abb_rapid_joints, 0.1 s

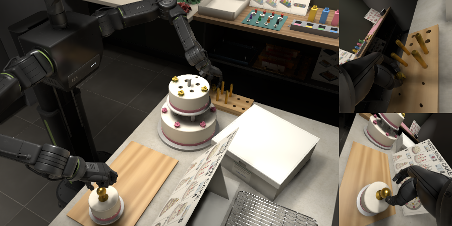R joints 119 77 -123 92 123 -58 -48, 501 -382 1058, 0 0 -100, 61 79 -1, 44, tips 13 11 104, 20 67 105, 5 68 105, -8 34 56, -18 32 50. L joints 104 53 -126 97 55 -67 103, 574 348 963, 0 0 -100, -71 -70 0, 19, tips 12 -23 104, 20 -53 105, 5 -55 105, -8 -34 51, -17 -33 46. Torso joints 768. Base. Camera 949 -733 1811, -37 64 -67, 88 48 -2
T_ROB_R: MoveAbsJ [118.7,76.9,-123.1,92.1,122.8,-57.7,-48.4], vmax, fine, tool0;
T_ROB_R: g_MoveTo 43.5;
T_ROB_R: Set_thumb [12.7,11.4,104.4];
T_ROB_R: Set_index [19.6,67.5,105.1];
T_ROB_R: Set_middle [5.2,67.6,104.8];
T_ROB_R: Set_ring [-8.3,33.8,55.6];
T_ROB_R: Set_little [-17.9,32.4,49.8];
T_ROB_L: MoveAbsJ [104.3,52.6,-126.1,97.4,55.3,-67.4,102.5], vmax, fine, tool0;
T_ROB_L: g_MoveTo 18.7;
T_ROB_L: Set_thumb [12.3,-23.0,104.2];
T_ROB_L: Set_index [20.2,-53.4,105.2];
T_ROB_L: Set_middle [5.1,-55.2,104.9];
T_ROB_L: Set_ring [-8.1,-33.7,50.6];
T_ROB_L: Set_little [-17.4,-32.7,46.1];
Set_torso [768.2];
Set_base [0.0,0.0,0.0];

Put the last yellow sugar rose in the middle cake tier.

T_ROB_R: Set_thumb [12.9,11.5,104.4];
T_ROB_R: Set_middle [5.2,67.8,104.8];
T_ROB_R: Set_ring [-8.4,33.9,55.7];
T_ROB_R: Set_little [-17.7,32.3,49.7];
T_ROB_L: MoveAbsJ [109.5,54.0,-123.6,99.8,59.4,-71.7,97.4], vmax, fine, tool0;
T_ROB_L: g_MoveTo 3.7;
T_ROB_L: Set_thumb [14.5,-39.5,99.4];
T_ROB_L: Set_index [18.7,-44.3,102.5];
T_ROB_L: Set_middle [5.1,-47.5,102.0];
T_ROB_L: Set_ring [-8.1,-33.7,49.5];
T_ROB_L: Set_little [-17.2,-32.7,45.0];
Set_base [0.1,0.1,0.0];
